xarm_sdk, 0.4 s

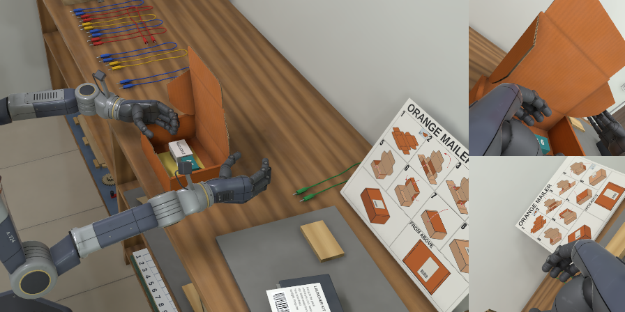R 687 -197 965, 73 68 2, 68 -73 0, 52, tips 15 14 124, 21 80 125, 4 81 126, -12 81 122, -28 83 110. L 551 38 925, 14 -99 -10, -99 -13 -6, 52, tips 15 -13 124, 21 -80 125, 4 -80 125, -12 -81 121, -27 -83 109. Base. Camera 165 -1164 1925, 34 68 -65, 91 -41 4
right.set_servo_cartesian([687.1, -197.4, 965.1, 16.6, -89.1, -153.6])
right.set_gripper_position(456)
right.move_thumb(15.3, 13.9, 124.1)
right.move_index(21.5, 80.4, 125.0)
right.move_middle(4.3, 80.6, 125.6)
right.move_ring(-12.2, 81.1, 121.8)
right.move_little(-28.0, 83.4, 109.5)
left.set_servo_cartesian([551.4, 38.1, 924.8, -151.6, -83.3, -110.7])
left.set_gripper_position(464)
left.move_thumb(15.0, -12.8, 124.4)
left.move_index(21.0, -80.2, 125.5)
left.move_middle(4.3, -80.1, 125.4)
left.move_ring(-12.3, -81.2, 121.4)
left.move_little(-27.3, -82.7, 109.1)
base.move(0.0, 0.0, 0.0)

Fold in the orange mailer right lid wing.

right.set_servo_cartesian([670.3, -195.6, 958.1, -34.4, -89.7, -110.7])
right.set_gripper_position(496)
right.move_thumb(13.3, 8.9, 124.1)
right.move_index(21.4, 80.4, 125.0)
right.move_middle(4.3, 81.0, 125.6)
right.move_ring(-12.2, 81.2, 121.8)
right.move_little(-27.8, 82.9, 109.5)
left.set_servo_cartesian([550.5, 38.4, 910.1, -180.8, -89.8, -81.6])
left.set_gripper_position(463)
left.move_thumb(14.9, -12.6, 124.4)
left.move_middle(4.3, -80.8, 125.3)
left.move_little(-29.0, -82.6, 108.7)
base.move(0.0, 0.1, 0.0)
